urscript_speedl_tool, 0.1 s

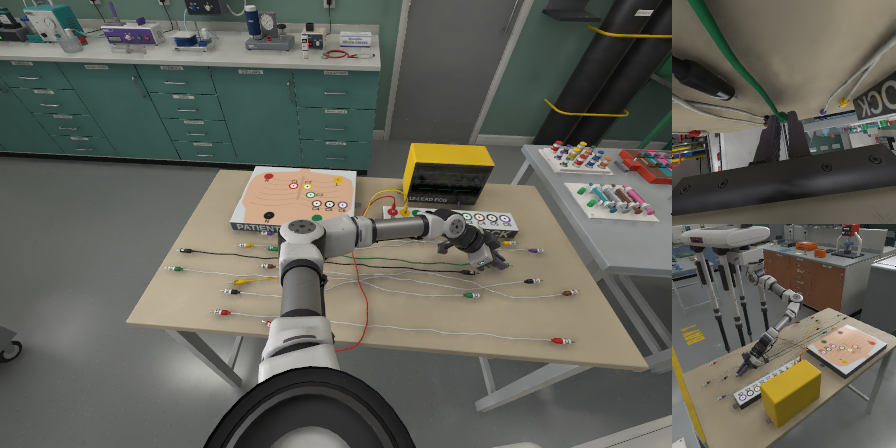R 447 619 426, 80 59 -10, 12 2 99, 11. Base. Camera 1468, 0 74 68, 100 0 0

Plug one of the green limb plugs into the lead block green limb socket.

speedl(in_tool([-0.070, 0.057, -0.179, 0.39, 0.82, 0.41]), a=5)
rq_move(255)
set_base([0.000, 0.000, 0.00])
